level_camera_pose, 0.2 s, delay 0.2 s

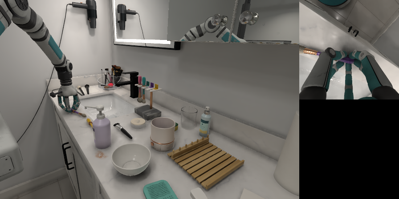R -462 398 901, 0 100 0, -28 0 96, 22, tips 0 -22 146, 14 -7 146, 12 16 146, -10 11 146, -23 -5 145. Base. Camera 415, 1 34 94, 100 -2 0
R384599475500600500472500596022t500500500i500500500m500500500r500500500l500500500 B500500500

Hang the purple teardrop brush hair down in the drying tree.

R389596474505600496457506590005t500509496i488509491m493491494r512490491l511496496
